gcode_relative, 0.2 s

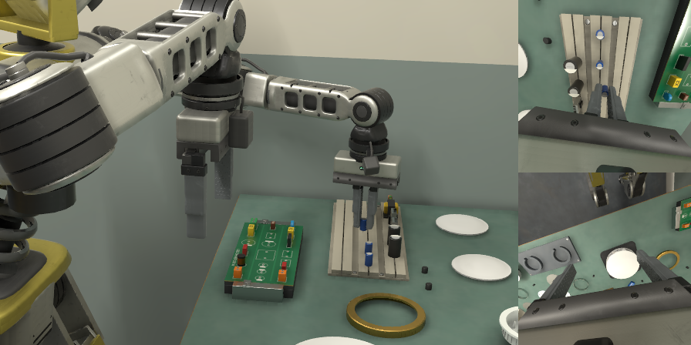R 313 -137 1070, 0 0 -100, 0 100 0, 110. L 462 373 859, 0 0 -100, -99 11 0, 12. Base. Camera 527 -961 1411, -18 93 -33, 98 20 2

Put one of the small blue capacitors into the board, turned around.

T2 G91 G1 X-17.6 Y-17.9 Z0.7 A0.2 B0.0 C-19.8 S0.0
